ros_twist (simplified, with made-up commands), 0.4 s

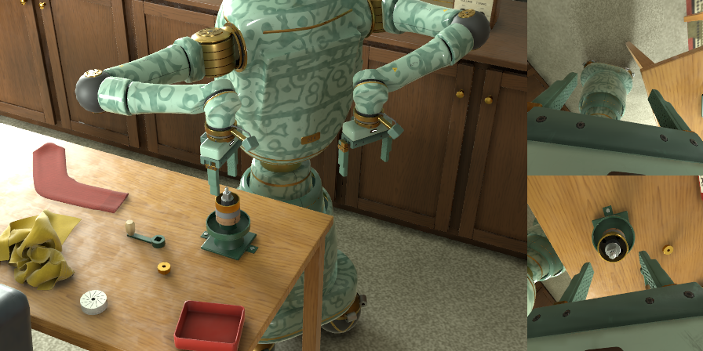R 348 -351 185, 1 0 -100, 57 -82 0, 71. L 397 1 139, -1 0 -100, 0 -100 0, 110. Camera 1687 -980 1268, -71 39 -59, 48 87 -1

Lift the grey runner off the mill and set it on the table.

right_twist: {linear: {x: 0.005, y: 0.006, z: -0.130}, angular: {x: -0.01, y: 0.01, z: 0.00}}
right_gripper: {position: 0.073}
left_twist: {linear: {x: 0.000, y: 0.000, z: 0.000}, angular: {x: 0.00, y: 0.00, z: 0.00}}
left_gripper: {position: 0.110}
